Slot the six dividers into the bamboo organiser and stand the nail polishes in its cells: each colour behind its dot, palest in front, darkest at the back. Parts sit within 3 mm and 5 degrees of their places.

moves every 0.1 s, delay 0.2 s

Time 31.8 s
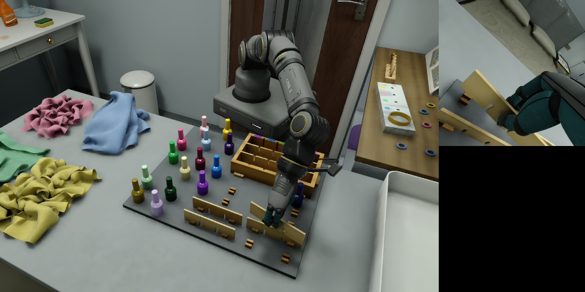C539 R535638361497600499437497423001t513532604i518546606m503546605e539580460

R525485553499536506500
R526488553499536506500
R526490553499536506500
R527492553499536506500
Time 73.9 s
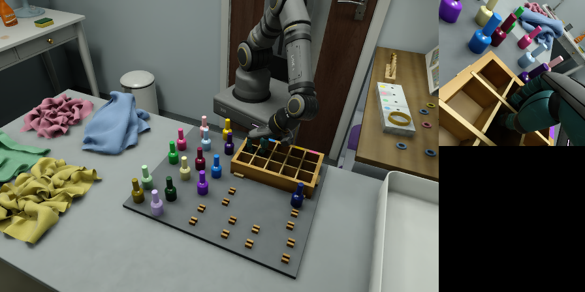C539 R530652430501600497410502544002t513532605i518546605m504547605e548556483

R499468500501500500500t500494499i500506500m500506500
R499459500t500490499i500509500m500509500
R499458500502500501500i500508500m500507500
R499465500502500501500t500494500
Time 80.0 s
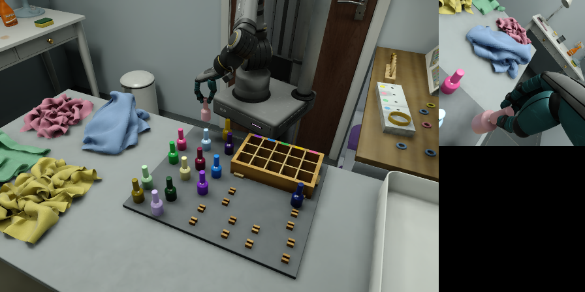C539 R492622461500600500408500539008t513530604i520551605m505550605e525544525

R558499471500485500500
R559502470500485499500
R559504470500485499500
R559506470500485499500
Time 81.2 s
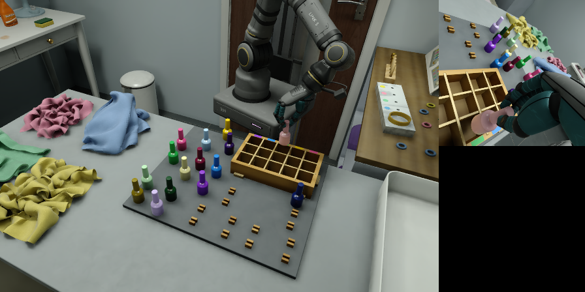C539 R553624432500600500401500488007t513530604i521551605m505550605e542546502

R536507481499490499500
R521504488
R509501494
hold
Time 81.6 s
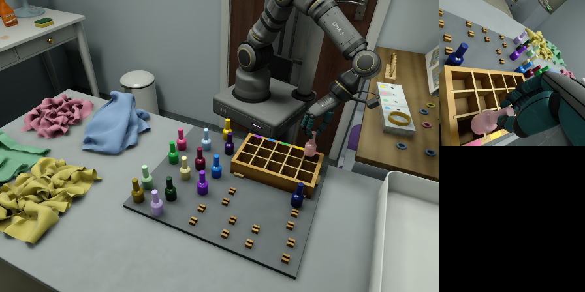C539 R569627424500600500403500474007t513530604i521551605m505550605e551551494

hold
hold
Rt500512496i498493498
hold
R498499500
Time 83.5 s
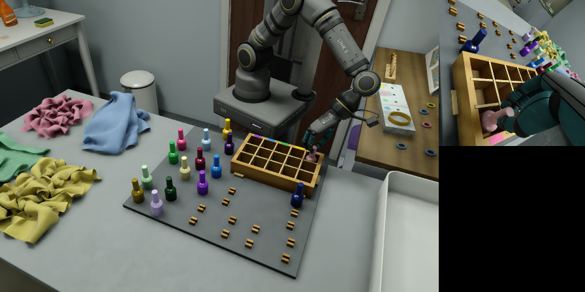C539 R570639424497600502404498473008t513530604i520550605m505550605e556555489

R499500500t500506498i499497499m500496498
R499501500t500501500i500499500m500499500
Rt500499500i500501500m500501500
R498499500t500499500i500502500m500502500
R498491500t500498500i500503500m500503500
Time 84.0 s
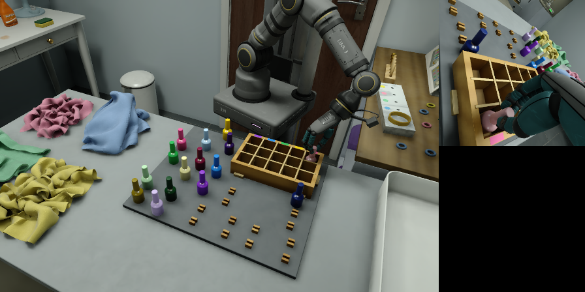C539 R570640424497600502404498473010t513528605i520551605m506551605e556555489

R497481500t500498500i500503500m500503500
R491472499t500494500i500506500m500506500
R480471498i500504500m500504500
R462477496
R446486495
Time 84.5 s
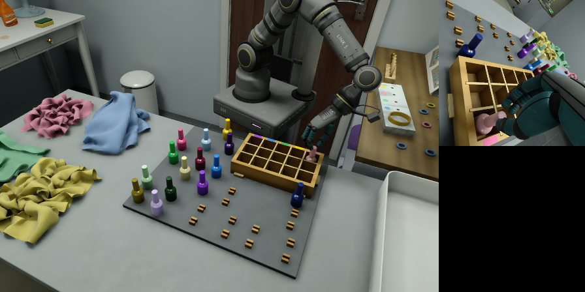C539 R569635424497600502404498473016t512526605i520555605m506555605e555554491

R435493493500500499500
R432498493
R431501493
R431503493499500500500
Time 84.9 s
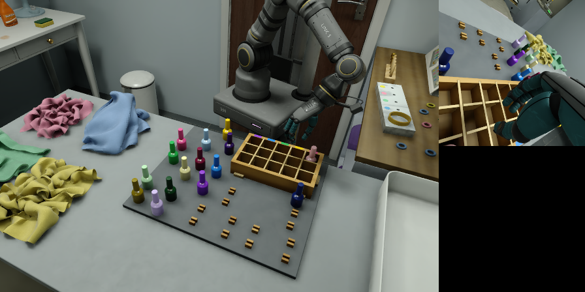C539 R554628422498600502404498473023t512522605i520557605m506557605e547550495

R431504493
R432506493
R432506493499500499500
R432507493
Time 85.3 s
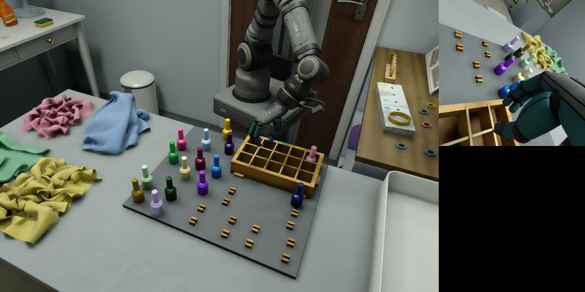C539 R530629419499600501404499473023t512522605i520557605m506557605e541548497

R431507494
R432508494
R433508493
R436508493499500500500
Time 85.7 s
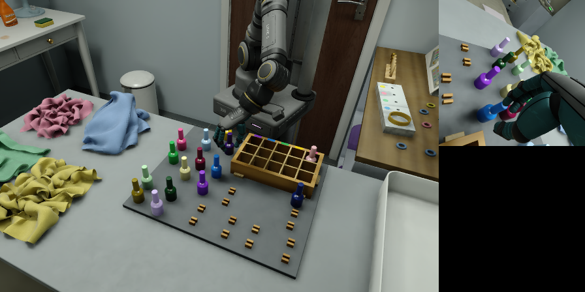C539 R507632416500600501404500473023t512522605i520557605m506557605e536548494

R445507494
R456506496
R474503498
R487501499
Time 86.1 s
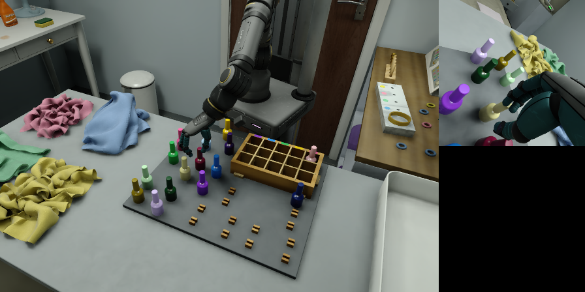C539 R484635413500600501404500473023t512522605i520557605m506557605e532551488

hold
R499500500
hold
hold
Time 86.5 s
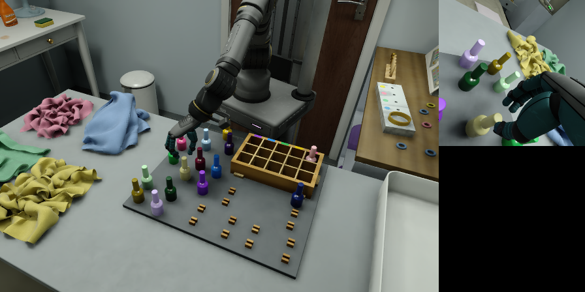C539 R478636412500600500404500473023t512522605i520557605m506557605e530552486

hold
R500500501
R501500501
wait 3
R499507500t500504500i500497500m500497500
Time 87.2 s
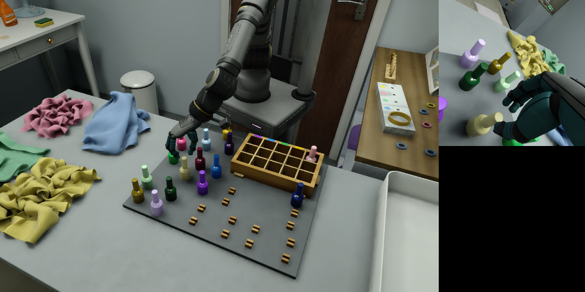C539 R478636412500600500404500473023t512522605i520557605m506557605e530552486

R499513499t500506500i500495500m500495500
R499516499t500506500i500495500m500495500
R500513499t500505500i500495500m500495500
R500508501t500505500i500495500m500495500
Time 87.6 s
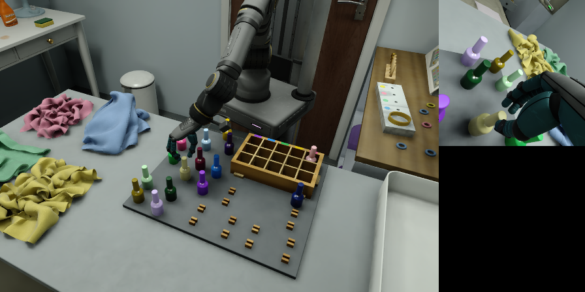C539 R478639412500600500404500473016t513525605i520554605m506554605e530553485

Rt500503500i500495500m500495500
Rt500500499i500494500m500500499
Rt500506498i499498499m500497499
Rt501512496i499496498m499496498
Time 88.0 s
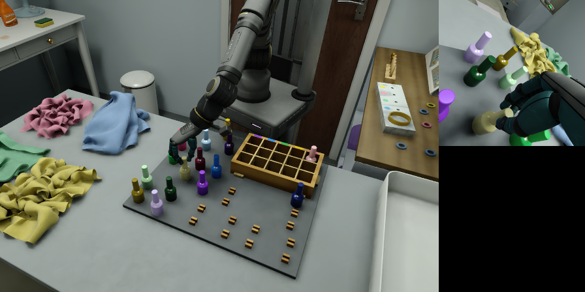C539 R478641412500600500404500473010t513528605i520550606m506550606e530553483

R499499500t502516495i498495497m499493497
R499492500t502513496i499495498m499494498
R499481500t501510497i499496498m500495498
R499465500t501509497
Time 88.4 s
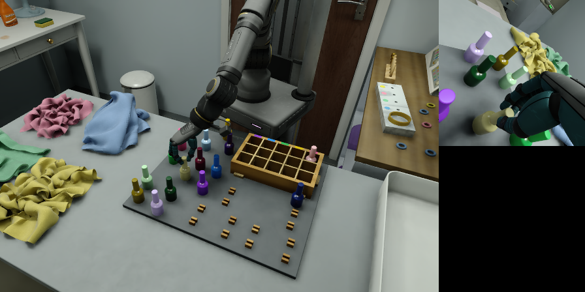C539 R478641412500600500404500473008t513529604i520549605m505550605e530553483

R500454500
R502450501
R508455502
R523467505
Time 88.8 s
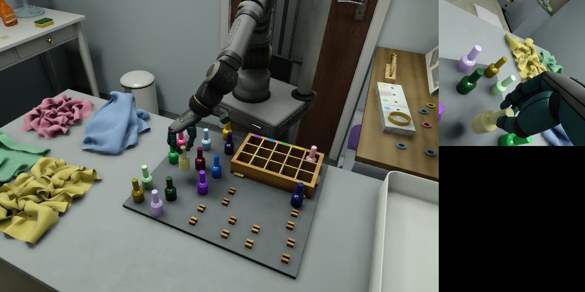C539 R478629412500600500404500473008t513529604i520550605m505550605e530551487

R540480508
R554491510
R560498511t500511497i499495499
R562503511t500512496i499494498m500494497
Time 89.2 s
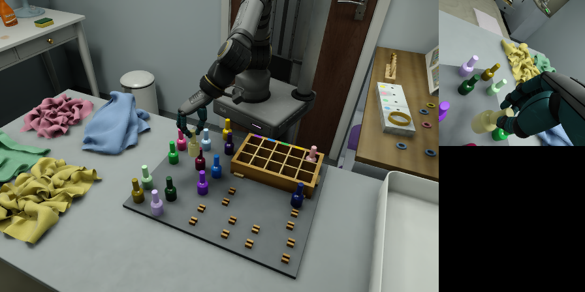C539 R488618414500600500404499473008t513529604i520550605m505550605e531548495

R563505511t500513496i499493498m500493497
R562506511
R562507511
R562508512
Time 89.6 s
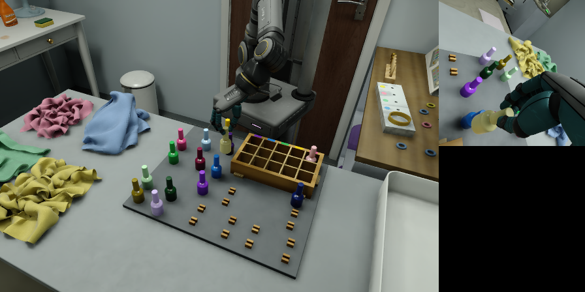C539 R509619418499600499404499473007t513530604i520549605m505550605e534546501

R562509512
R562510512t501511496i498495498m500494497
R561510511t501510497
R560510511t500509497i499496498
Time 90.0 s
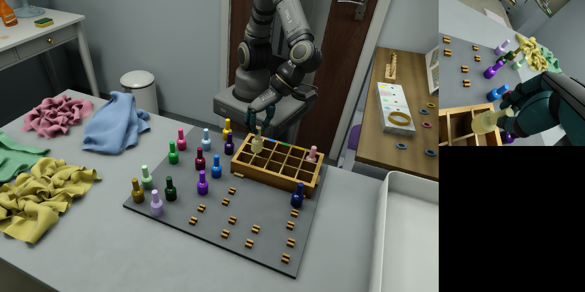C539 R531622422499600500404499473007t513529604i521549605m506550605e537545503

R557510511m499495498
R548509509i499496499
R538507507
R522504504
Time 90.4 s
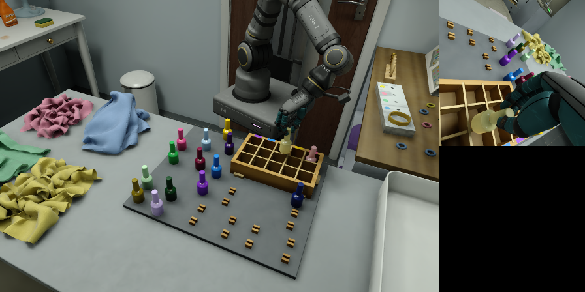C539 R552626427499600500404499473008t512529604i520549605m505550605e542547500

hold
R501500501
hold
R499500500500500499500
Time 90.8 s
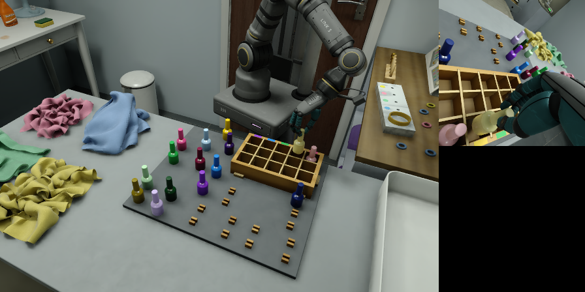C539 R560627428499600500404499473008t512529604i520550605m505550605e545548497

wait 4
R498499500
R497498500
hold
hold
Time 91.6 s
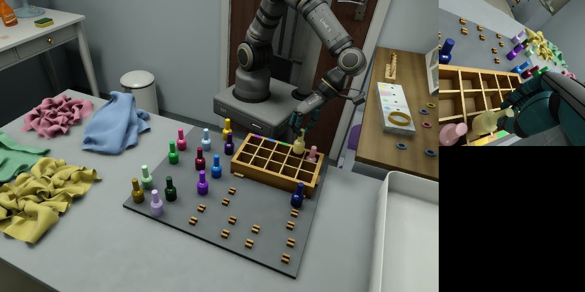C539 R560628428500600500404500473008t512529604i520550605m505550605e545548498

hold
hold
R500505500501500501500
R500511501502500501500
R500522501
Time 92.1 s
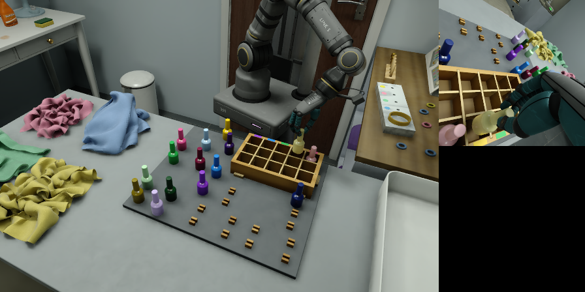C539 R560627428500600500404500473008t512529604i520550605m505550605e545548498

R499529501e511506491
R499529500
R499521500i499495498
R499511500t501511497i499494498m500494498
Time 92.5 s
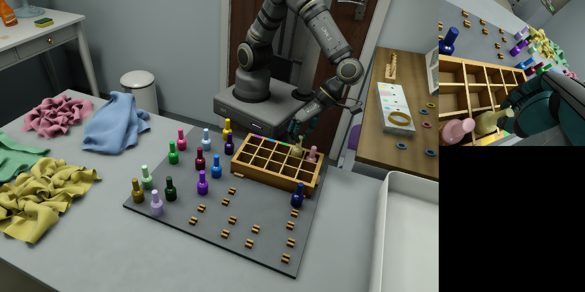C539 R560635428499600502404500473008t512529604i520550605m505550605e547550495

Rm500494497
Rt501509497i499495498
Rt501510497
Rt500509497m500495498
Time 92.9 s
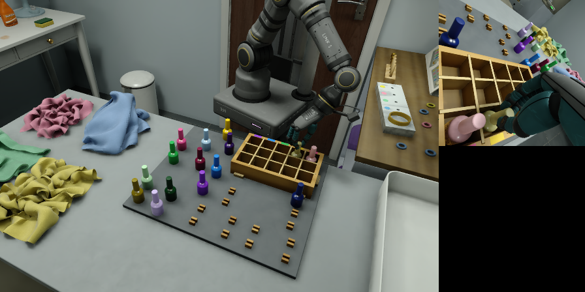C539 R560639428499600502404500473008t512529605i520549605m505550605e549551493

Rt500507498i499497499m500496499
Rt500502500i500499500m500499500
R499501500t500499500i500501500m500501500
Rt500499500i500501500
R499500500t500498500i500502500m500502500
R499491500t500498500i500502500m500503500
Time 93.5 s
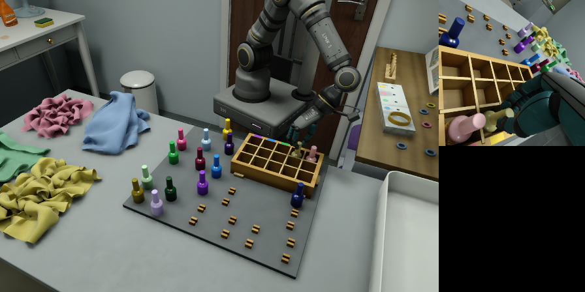C539 R560639428499600502404500473010t512528605i520550605m505551606e549551493

R498481500t500494500i500506500m500506500
R495470500m500506500
R489466499m500504500
R474471495t501498500i500502500
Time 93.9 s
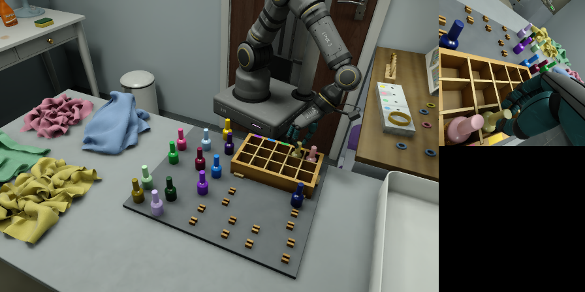C539 R560637428499600502404500473016t512525605i520553605m505554605e549550494

R457480491
R443491487
R436496486
R434500486
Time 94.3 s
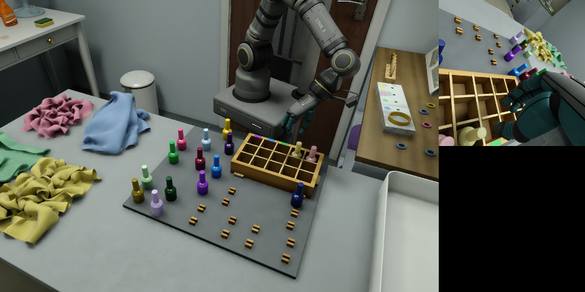C539 R553627426499600502404500473024t513521605i520557605m505558605e544548498

R434502487
R433504487499500500500
R434505486
R434505486
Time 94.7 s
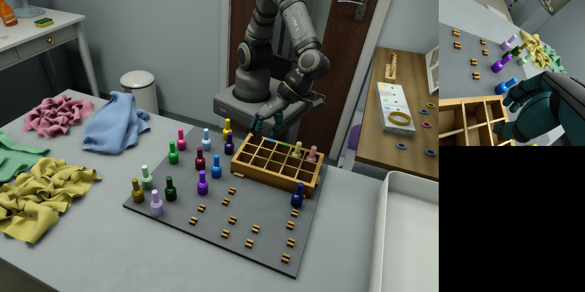C539 R531627421500600502404500473024t513521605i520557605m505558605e539547499

R434505486
R434506486
R434507486499500500500
R434507486
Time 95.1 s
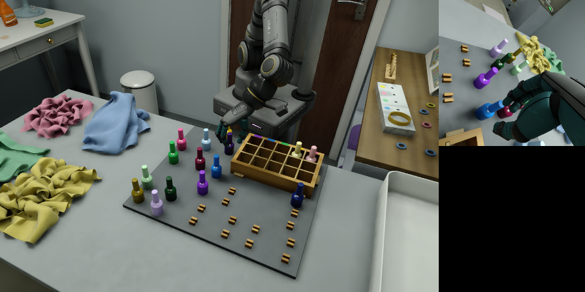C539 R508628416500600502404500473024t513521605i520557605m505558605e535547496

R435508486
R434508486
R435509486
R436508486
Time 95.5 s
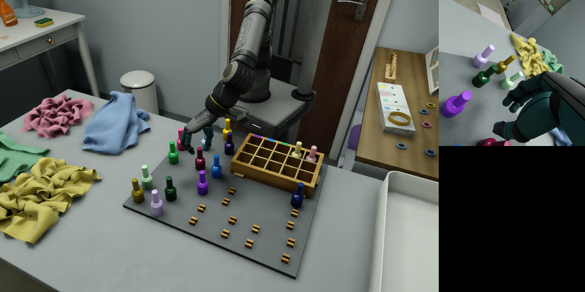C539 R486631411500600501404501474024t513521605i520557605m505558605e531551488

R439508486
R447507488498499500500
R458506491
R475504494
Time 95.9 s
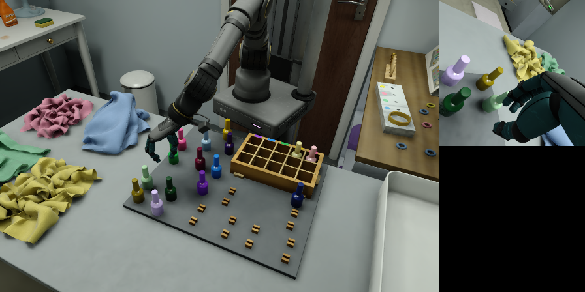C539 R463634406500600501404500474024t513521605i520557605m505558605e523557478

hold
R497500499
hold
hold
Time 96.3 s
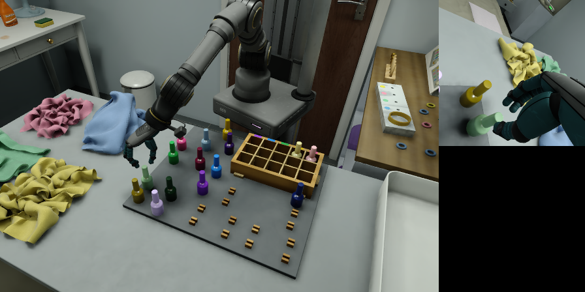C539 R452636403500600500404500473024t513521605i520557605m505558605e517562475

hold
hold
R501500501
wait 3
R499506500t500504500i500498500m500497500
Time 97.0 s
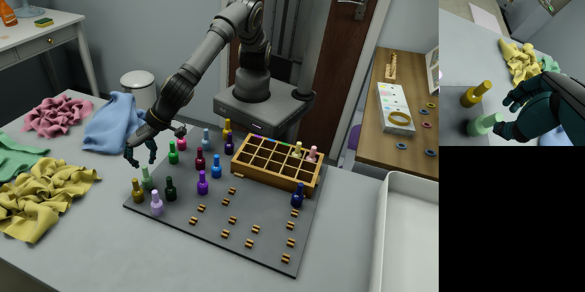C539 R453636403500600500404500473024t513521605i520557605m505558605e517562475

R499513500t500507500i500495500m500495500
R500516500m500495500
R500514500t500506500i500495500m500495500
Rt500506500i500495500m500495500
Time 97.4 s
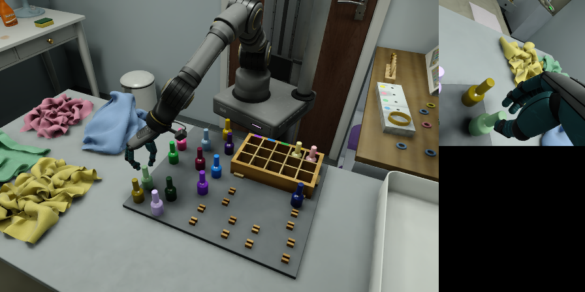C539 R453639403500600500404500473017t513525605i520554605m505555605e517562474

Rt500506500i500495500m500495500
Rt500502499i500498500m500499500
Rt500507497i499498499m500497498
Rt501512495i499496498m500495497
R499500500t501516494i499494497m500493496
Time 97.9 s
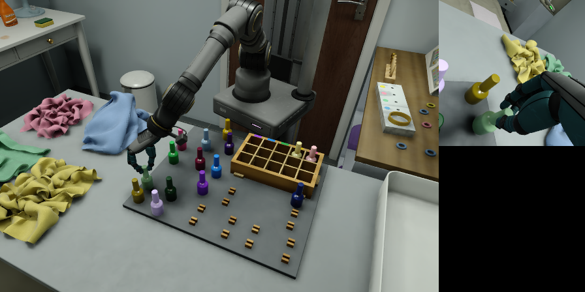C539 R453641403500600500404500473010t513528605i520550606m505551606e517564473

R499491500m500494497
R499480500t501514495
R500465500
R502455501m499493497
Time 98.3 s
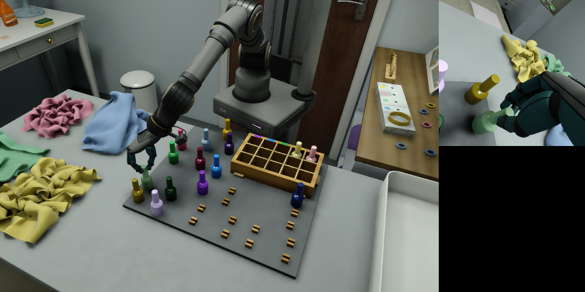C539 R453640403500600500404500473007t513530604i520550605m505551605e517564473

R513456505
R527463509
R544475513
R555482516
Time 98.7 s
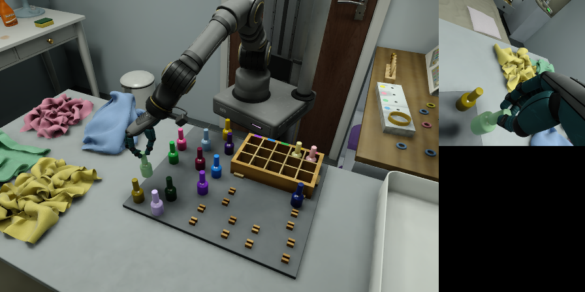C539 R455626403500600499404500473006t513531604i521550605m504551605e518559477

R561488518
R564491519t500511496
R564494519
R564496520
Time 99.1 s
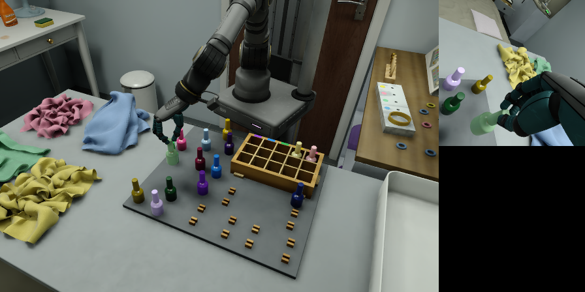C539 R474620409500600499404499473006t513532604i520550605m504551605e526551487

R564497520
R565498520
R565499519
R565501519
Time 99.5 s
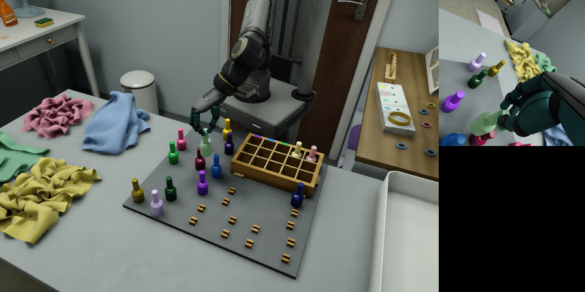C539 R496618416500600499404499473006t513532604i520549605m504551605e532546499

R564502519
R564504519
R564505519
R564507519
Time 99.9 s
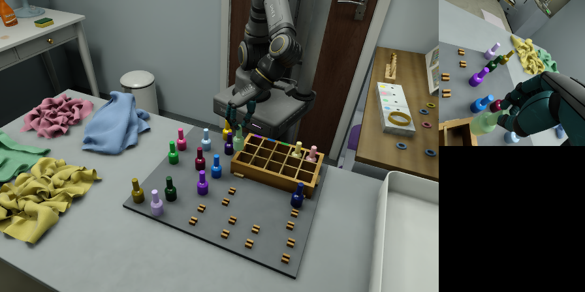C539 R519618423500600499404499473006t513532604i520549605m504551605e534545506

R562510518
R556514517
R542518512
R526520508
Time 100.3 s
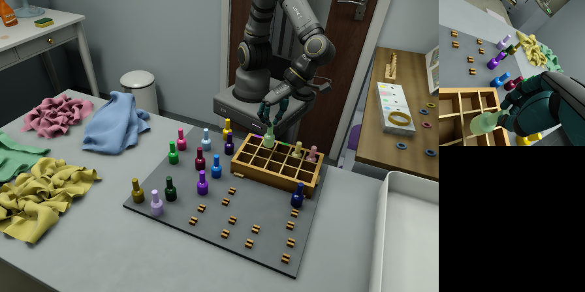C539 R541621430500600499404499473006t513532604i520549605m504551605e536545507

R512515504
hold
hold
hold
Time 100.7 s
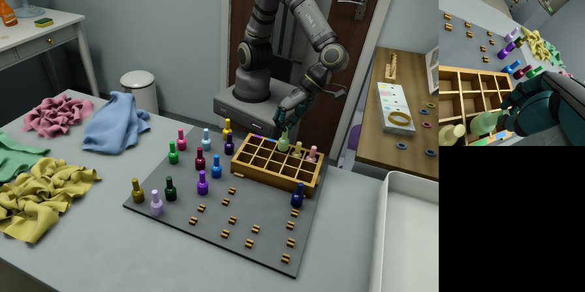C539 R550627433500600500404500473006t513532604i520549605m504551605e540546504

Ri498494498m501492496
hold
hold
R498499499
hold
